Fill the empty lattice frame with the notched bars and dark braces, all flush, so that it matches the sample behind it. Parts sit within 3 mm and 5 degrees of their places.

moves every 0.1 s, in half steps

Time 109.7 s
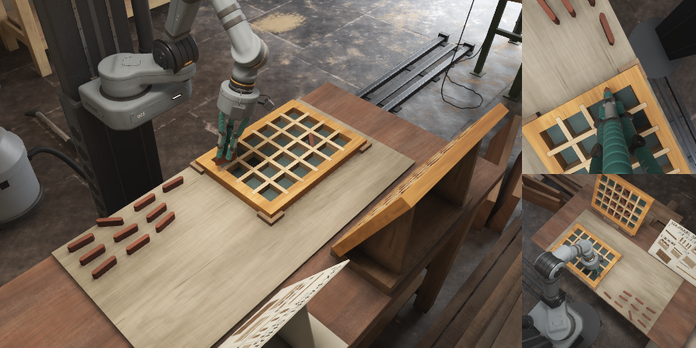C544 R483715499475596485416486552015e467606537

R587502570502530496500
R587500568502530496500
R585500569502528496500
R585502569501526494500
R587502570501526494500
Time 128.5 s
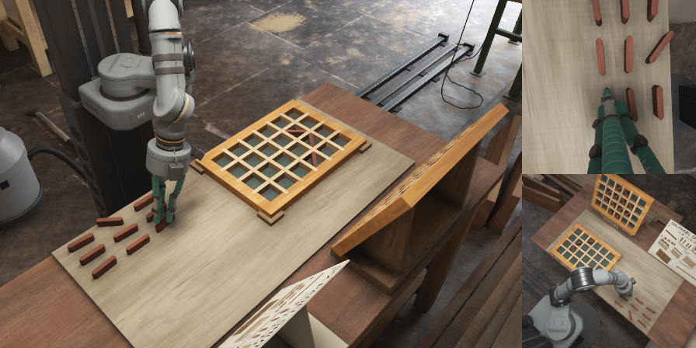C544 R444726449482595475402485513021e451612506

R500516500
R500512500
hold
hold
R500500500500500500488
hold
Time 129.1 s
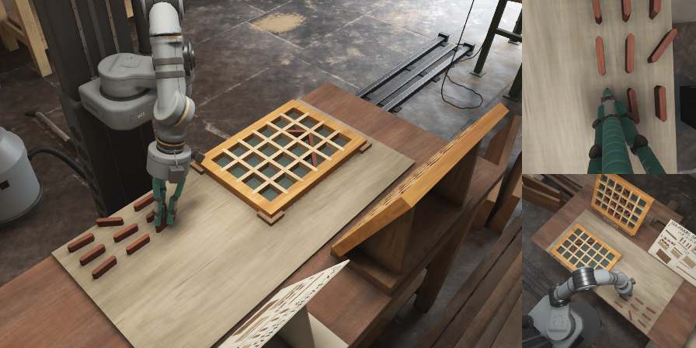C544 R444728449482595475402485513021e451613505

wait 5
R500500500500500500504
hold
hold
hold
hold
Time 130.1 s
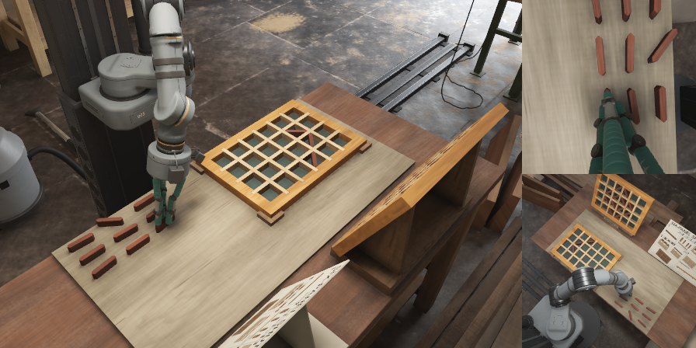C544 R444728449482595475402485513015e451613505

R500490500
R500478500
R500462500
R502452502
R515458513500496500500
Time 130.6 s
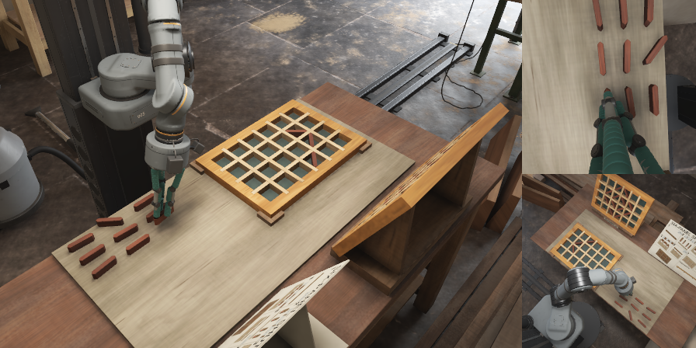C544 R444721449482595474402485513015e450609509

R535470527500494500500
R556482543502492500500
R575490555504488500500
R584496563502484500500
R586500564502482500500
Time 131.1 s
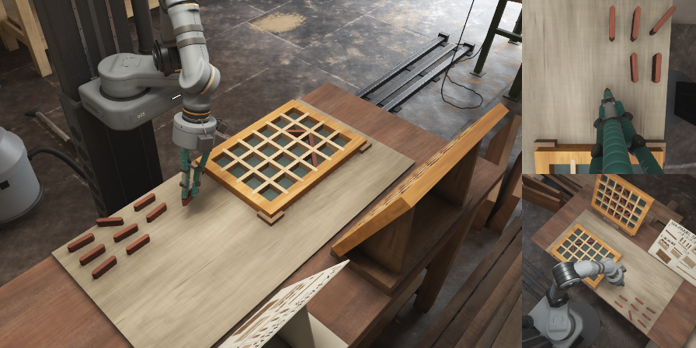C544 R462716463485595473401485501015e456606521

R588500566504482500500
R588500564504480500500
R588502564504480498500
R588502564504480498500
R588500566504478498500
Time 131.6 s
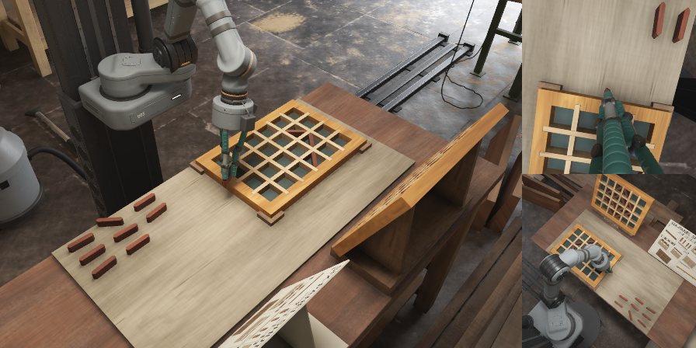C544 R484716479489596474402485485015e464607532

R586500564504478498500
R586502564504478498500
R588502566504478498500e533514535
R588502564504480498500
R588500566502482498500
